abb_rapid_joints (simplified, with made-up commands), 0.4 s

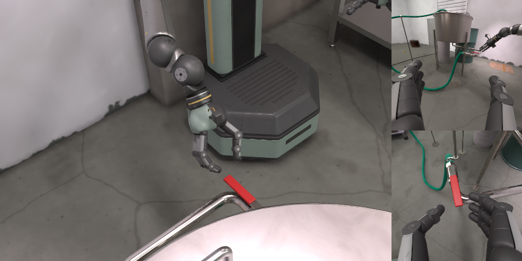R joints -12 31 30 91 -46 -34 130, 508 -563 626, 66 -9 -75, -13 -99 0, 47, tips 0 -33 145, 23 31 146, 0 31 146, -23 31 146. L joints -18 44 -23 107 -20 25 110, 418 98 698, 52 -85 -7, -85 -52 -1, 126, tips 0 76 145, 23 -74 147, 0 -74 147, -23 -74 147. Torso joints 605. Camera 1093 -1019 1530, -57 37 -73, 61 79 -7
T_ROB_R: MoveAbsJ [-12.3,30.7,30.2,91.2,-46.3,-34.2,130.3], v10, fine, tool0;
T_ROB_R: g_MoveTo 47.1;
T_ROB_R: Set_thumb [0.0,-33.3,144.7];
T_ROB_R: Set_index [23.0,31.4,146.3];
T_ROB_R: Set_middle [0.0,31.4,146.3];
T_ROB_R: Set_ring [-23.0,31.4,146.3];
T_ROB_L: MoveAbsJ [-17.5,43.5,-23.4,107.2,-19.6,24.6,109.9], v10, fine, tool0;
T_ROB_L: g_MoveTo 126.1;
T_ROB_L: Set_thumb [0.0,75.8,144.9];
T_ROB_L: Set_index [23.0,-74.1,146.5];
T_ROB_L: Set_middle [0.0,-74.1,146.5];
T_ROB_L: Set_ring [-23.0,-74.1,146.5];
Set_torso [604.8];

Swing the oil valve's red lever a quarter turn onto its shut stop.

T_ROB_R: MoveAbsJ [-9.6,30.5,27.5,86.7,-42.9,-33.7,127.4], v60, fine, tool0;
T_ROB_R: g_MoveTo 37.8;
T_ROB_R: Set_thumb [0.0,-28.3,144.7];
T_ROB_R: Set_index [23.0,27.5,146.3];
T_ROB_R: Set_middle [0.0,27.5,146.3];
T_ROB_R: Set_ring [-23.0,27.5,146.3];
